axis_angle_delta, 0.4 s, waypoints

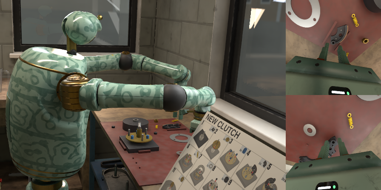R 587 -191 35, 0 0 -100, 77 64 0, 28. L 628 125 68, 0 0 -100, -35 94 0, 29. Base. Camera -57 -1375 571, 31 92 -24, 95 -30 5

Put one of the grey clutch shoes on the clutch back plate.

right position: 0.0 0.0 -0.3; rotation: 0.46 -0.87 0.18 0.1; gripper: 0.7
left position: 0.0 0.0 0.0
base: 0.0 0.0 0.0
